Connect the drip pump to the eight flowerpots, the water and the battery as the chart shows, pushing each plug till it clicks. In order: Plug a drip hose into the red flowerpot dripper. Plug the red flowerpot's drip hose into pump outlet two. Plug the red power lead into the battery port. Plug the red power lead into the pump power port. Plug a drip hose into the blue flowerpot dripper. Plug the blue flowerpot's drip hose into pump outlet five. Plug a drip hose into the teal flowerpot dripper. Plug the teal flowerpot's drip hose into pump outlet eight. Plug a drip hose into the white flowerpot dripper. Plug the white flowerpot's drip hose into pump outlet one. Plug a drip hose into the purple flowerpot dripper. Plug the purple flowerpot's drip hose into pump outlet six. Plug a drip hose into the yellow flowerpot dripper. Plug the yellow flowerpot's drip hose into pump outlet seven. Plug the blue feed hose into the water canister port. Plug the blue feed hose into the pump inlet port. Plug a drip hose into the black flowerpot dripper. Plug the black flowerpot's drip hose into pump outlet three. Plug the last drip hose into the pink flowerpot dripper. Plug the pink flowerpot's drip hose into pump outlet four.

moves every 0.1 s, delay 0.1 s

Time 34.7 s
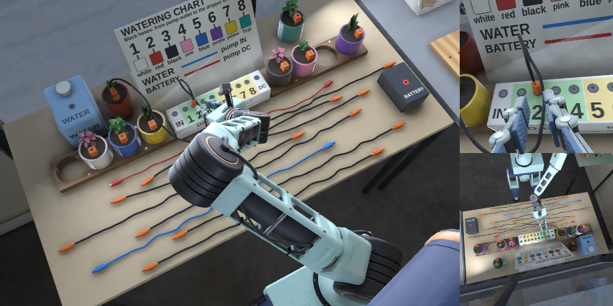C566 R481766400453568557577500563024e490652308

R536481488486484487500e535467510
R536485494486482484500e519485508
R540487497486479481500e506500509
R545489498486478478500e504505514
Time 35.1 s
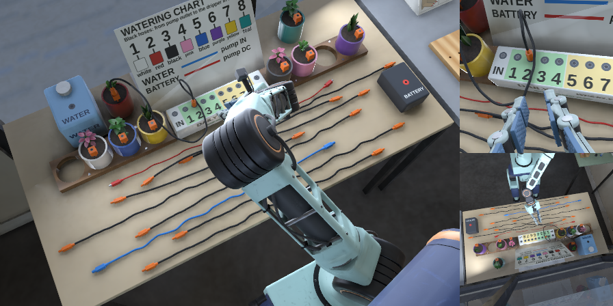C566 R497756393457584533561500579024e503637310

R550489501487477474500e499511515
R550491504489477473500e491519515
R548493509491476472500e486525514
R547495515494476471500e484529513
